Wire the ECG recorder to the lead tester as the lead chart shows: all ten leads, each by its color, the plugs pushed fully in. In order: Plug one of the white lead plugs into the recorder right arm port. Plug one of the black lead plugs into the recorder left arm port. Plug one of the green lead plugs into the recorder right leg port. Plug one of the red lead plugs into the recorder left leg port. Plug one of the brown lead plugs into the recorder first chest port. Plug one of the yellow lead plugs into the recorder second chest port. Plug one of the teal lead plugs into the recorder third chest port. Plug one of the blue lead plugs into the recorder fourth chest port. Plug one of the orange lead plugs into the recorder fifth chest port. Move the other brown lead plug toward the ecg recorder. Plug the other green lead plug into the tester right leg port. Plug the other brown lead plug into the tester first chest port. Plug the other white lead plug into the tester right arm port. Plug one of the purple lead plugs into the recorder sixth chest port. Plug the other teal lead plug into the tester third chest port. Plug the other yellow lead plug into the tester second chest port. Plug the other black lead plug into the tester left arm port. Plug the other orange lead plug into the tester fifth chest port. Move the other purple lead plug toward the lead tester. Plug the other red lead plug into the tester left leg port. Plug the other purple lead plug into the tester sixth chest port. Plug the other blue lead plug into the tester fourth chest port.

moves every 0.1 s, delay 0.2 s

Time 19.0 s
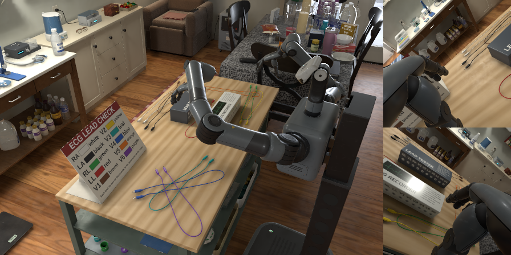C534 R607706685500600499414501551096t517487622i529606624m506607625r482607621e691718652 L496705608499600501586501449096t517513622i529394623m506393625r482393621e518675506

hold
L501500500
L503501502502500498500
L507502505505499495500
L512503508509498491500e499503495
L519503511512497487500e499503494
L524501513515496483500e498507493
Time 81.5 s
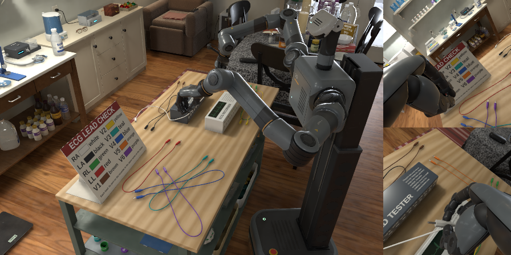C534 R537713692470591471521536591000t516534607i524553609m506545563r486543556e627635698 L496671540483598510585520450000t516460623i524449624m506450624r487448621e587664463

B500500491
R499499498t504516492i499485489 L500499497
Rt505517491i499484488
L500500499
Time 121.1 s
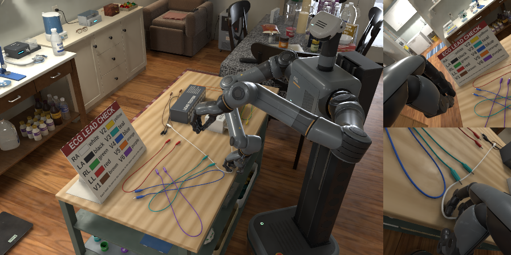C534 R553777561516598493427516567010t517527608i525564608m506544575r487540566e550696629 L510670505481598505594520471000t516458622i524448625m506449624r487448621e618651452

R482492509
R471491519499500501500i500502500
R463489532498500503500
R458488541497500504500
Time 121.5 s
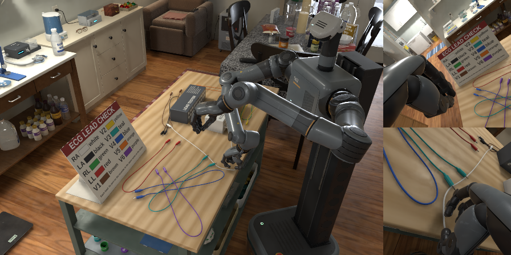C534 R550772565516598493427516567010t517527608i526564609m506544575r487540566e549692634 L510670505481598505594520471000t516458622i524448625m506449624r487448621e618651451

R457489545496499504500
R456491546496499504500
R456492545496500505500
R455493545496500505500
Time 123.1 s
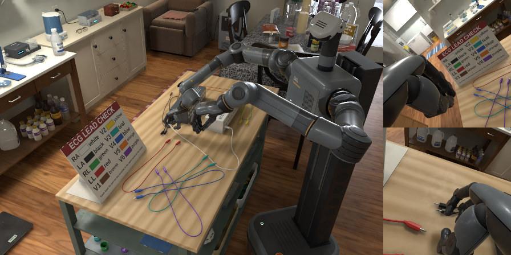C534 R472765638491595471422512562011t517527608i526565609m506544575r487540566e563672675 L510670505481598505594520471000t516458622i524448625m506449624r487448621e618651452

hold
hold
hold
hold
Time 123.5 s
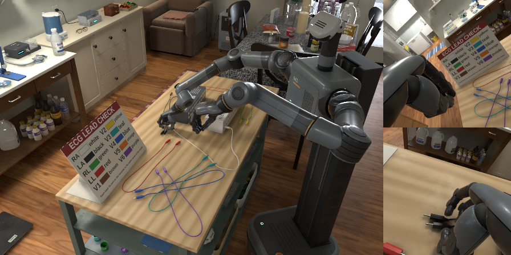C534 R465771645489594469422511561011t517527608i526565609m506544575r487540566e561678672 L509670505481598505594520471000t516458622i524448625m506449624r487448621e618651452

R500501500
R500502500
R502504500500502500500
R503506499
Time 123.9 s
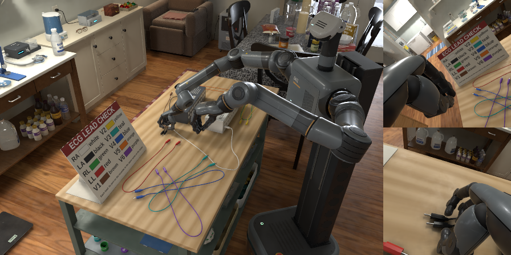C534 R466771645489594469422511562011t517527608i526565609m506544575r487540566e561678672 L510670505481598505594520471000t516458622i524448625m506449624r487448621e618651452

R502507499500502500500
R501506500
R502503500
R503501499
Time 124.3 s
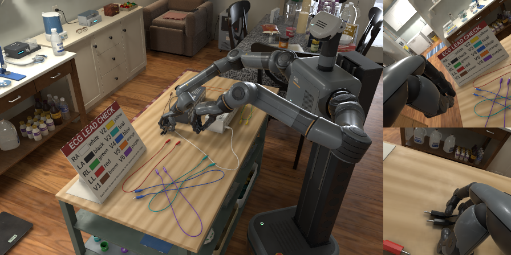C534 R466774645488594469424511564011t517527608i526565609m506544575r487540566e561679671 L510670505481598505594520471000t516458622i524448625m506449624r487448621e618651452

R504500498
R505501498
R505502499
R504503498i500501501
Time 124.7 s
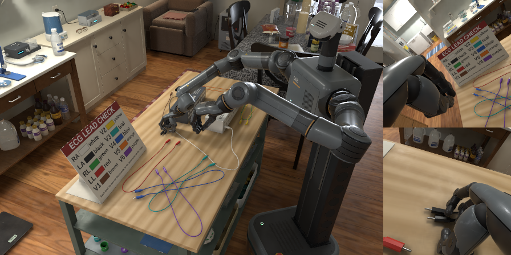C534 R467775644488594469424511564011t517527608i526565608m506544575r487540566e561679672 L510670505481598505594520471000t516458622i524448625m506449624r487448621e618651452

R504504498
R505504498
R505504498i500502502
R505504498
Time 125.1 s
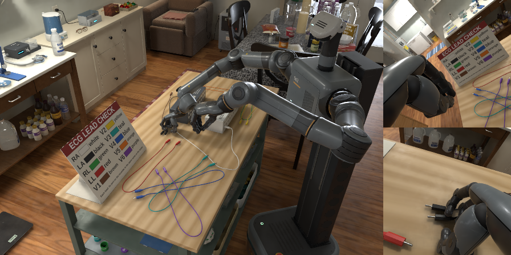C534 R469775644487594470424510564011t517527608i526565608m506544575r487540566e562679672 L510670505481598505594520471000t516458622i524448625m506449624r487448621e618651452

R505505498
R505505498i500503503
R506506497
R505506498
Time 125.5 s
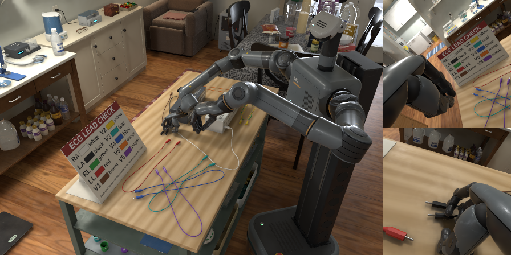C534 R471775643487594470424510564011t517527608i526565608m506544575r487540566e562678673 L510670505481598505594520471000t516458622i524448625m506449624r487448621e618651452

R504507498500499499500
Ri500502503
hold
Ri500503503
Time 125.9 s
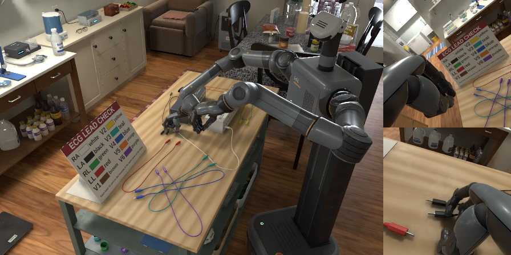C534 R472775643487594470424509564011t517527608i526565608m506544575r487540566e563678674 L510670505481598505594520471000t516458622i524448625m506449624r487448621e618651452

hold
R501509499
R501511498500500498500
R502513498i500504503
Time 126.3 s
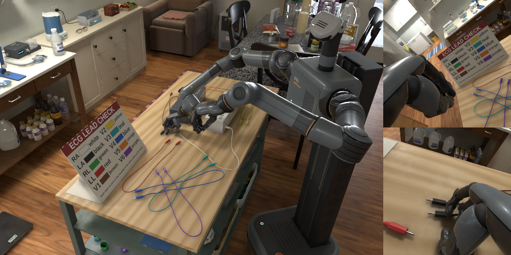C534 R473775643486594470423509564011t517527608i526565609m506544575r487540566e563678674 L510670505481598505594520471000t516458622i524448625m506449624r487448621e618651452

R499501500500500499500
R500501500i500505504
hold
hold
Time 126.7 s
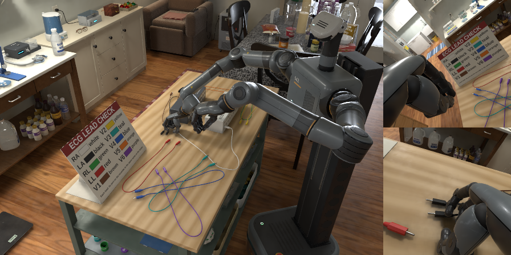C534 R473775643486595471424509564011t517527608i526566609m506544575r487540566e563678674 L510670505481598505594520471000t516458622i524448625m506449624r487448621e618651452

hold
Ri500502501
R501503499499499499500t500504500i500495500
R501503499499499498500t500505500i499493499
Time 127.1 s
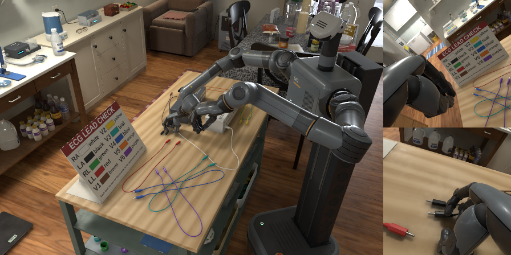C534 R472774643486595470424509564012t517527608i526567610m506544575r487540566e563677674 L510670505481598505594520471000t516458622i524448625m506449624r487448621e618651452

hold
R500501500499500498500i499494499
Ri499494500
R500499500500500500500t500501500
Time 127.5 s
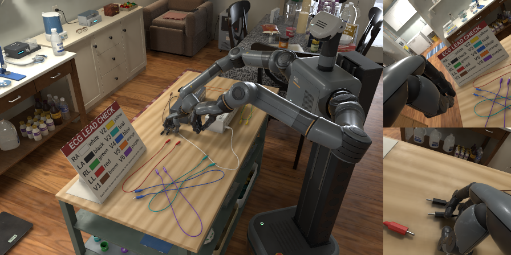C534 R473775643488595470423511563005t517531608i525561609m506544575r487540566e563677674 L510670505481598505594520471000t516458622i524448625m506449624r487448621e618651452

Rt500503500i500495500
Rt500504500i500495500
Rt500505500
R500501499t500505500
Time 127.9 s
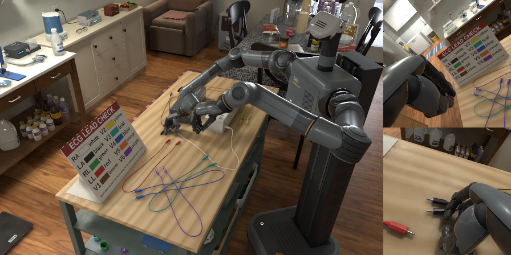C534 R473775643489595469423511563000t517533608i525554609m506544575r487540566e563677674 L510670505481598505594520471000t516458622i524448625m506449624r487448621e618651452

Rt500505500
Rt500505500
Rt500501499i500498499
R500500500t501502498i500497498m500500498r500500498
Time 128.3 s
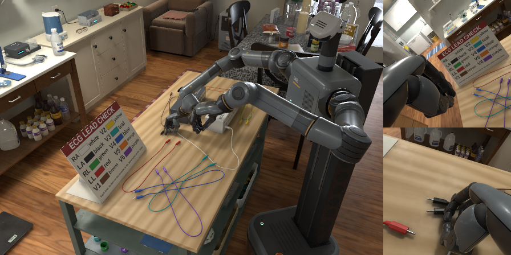C534 R473775642489595469423511563000t517538608i524551610m506544575r487540566e563678674 L510670505481598505594520471000t516458622i524448625m506449624r487448621e618651452

Rm500500497r500500497
hold
R500500500500500501500t500498500i500503500m500500499r500500499
Rt500491501i501511500m500500502r500500502
Rt500488501i501515500m500500503r500500503
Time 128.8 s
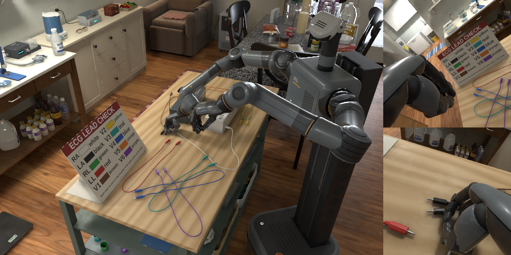C534 R473775643489595469424511563000t517539607i524550609m506544572r487540564e563678674 L510670505481598505594520471000t516458622i524448625m506449624r487448621e618651452

hold
R500500500501500500500t500495500
hold
R501500500
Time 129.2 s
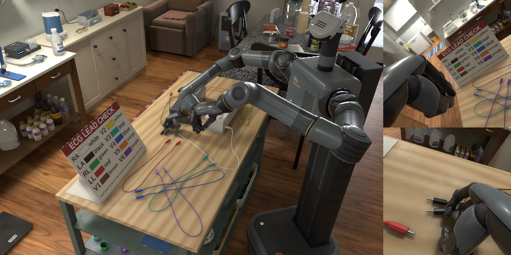C534 R473775643488594469423511563009t517529608i525564609m506544575r487540566e563678674 L510670505481598505594520471000t516458622i524448625m506449624r487448621e618651452

R501499500
R500497501
R500494500
R502490499
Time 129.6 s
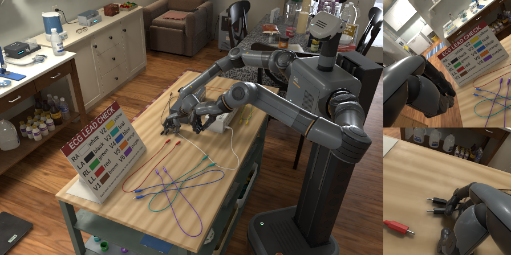C534 R473775643488595470423510563011t517527608i526566609m506544575r487540567e563677674 L510670505481598505594520471000t516458622i524448625m506449624r487448621e618651452

R503488499
R505489497
R507492497
hold
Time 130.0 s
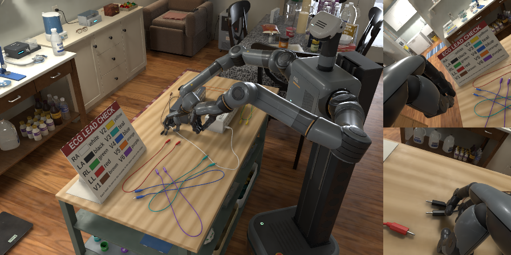C534 R473771642488595470423510564011t517527608i526566609m506544575r487540567e564675676 L510670505481598505594520471000t516458622i524448625m506449624r487448621e618651452

hold
hold
hold
R499488500
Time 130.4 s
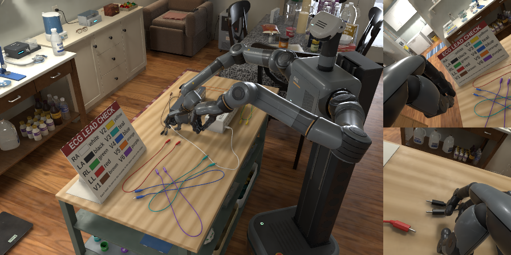C534 R475769642488595470423510564011t517527608i526566609m506544575r487540567e565673677 L510670505481598505594520471000t516458622i524448625m506449624r487448621e618651452

R497476501500499500500
R491475503500495500500
R485484506500491500500
R484502506499489500500
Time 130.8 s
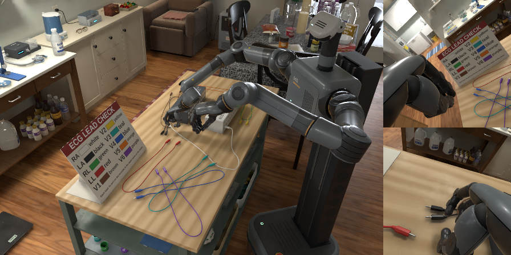C534 R474763642488595470422510562011t517527608i526566609m506544575r487540567e566671678 L510670505481598505594520471000t516458622i524448625m506449624r487448621e618651452

R488520504499489500500
R494528503500491501500
R498525501500494501500
R500514500
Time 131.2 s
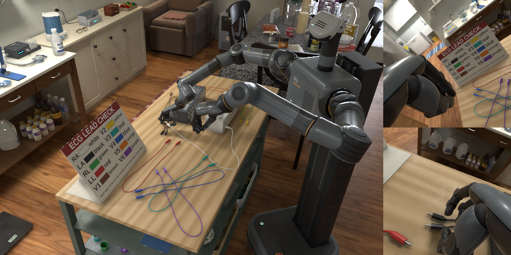C534 R468766644493595468414511549011t517527608i526566609m506544575r487540567e565673677 L509670505481598505594520471000t516458622i524448625m506449624r487448621e618651452

R501504500
hold
hold
R499505500500501500500
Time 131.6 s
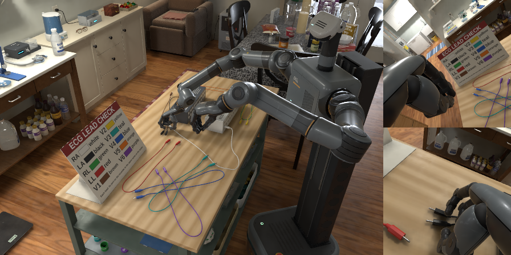C534 R468771644494594468412510546011t517527608i526566609m506544575r487540567e564678675 L510670505481598505594520471000t516458622i524448625m506449624r487448621e618651452

R498509500500503500500
R499508500
R500505500
R502503500
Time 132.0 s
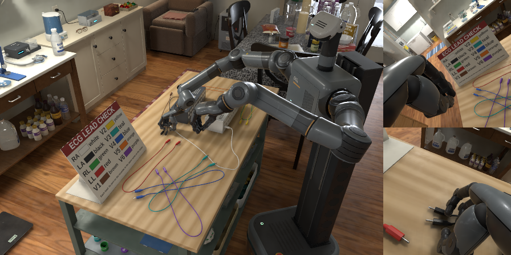C534 R467773644493594468413510548011t517527608i526566609m506544575r487540567e563679674 L510670505481598505594520471000t516458622i524448625m506449624r487448621e618651452

R504502499
R505502499
R505502500
R505501499
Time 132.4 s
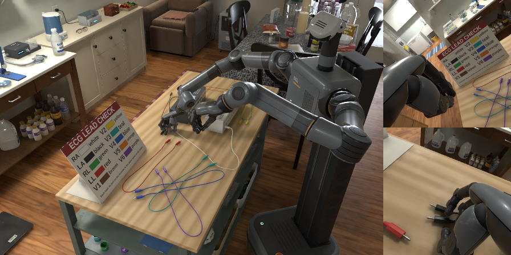C534 R468775644493594468413510548011t517527608i526566609m506544575r487540567e563680674 L510670505481598505594520471000t516458622i524448625m506449624r487448621e618651452

R505501499
R505501499
R505502499500500499500
R504502499
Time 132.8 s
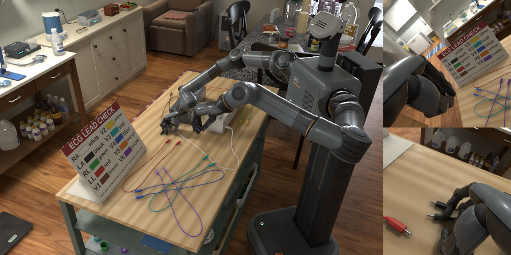C534 R470775644493594468413510549011t517527608i526565608m506544575r487540567e564679675 L510670505481598505594520471000t516458622i524448625m506449624r487448621e618651452

R504503499
R505504499i500501501
R505505499i500501502
R505505499
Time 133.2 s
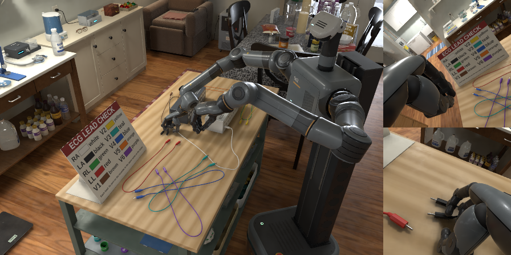C534 R472775643493595468413510549011t517527608i526565608m506544575r487540567e564678675 L510670505481598505594520471000t516458622i524448625m506449624r487448621e618651452

R505505499
R504506499i500502502
Ri500503503
hold
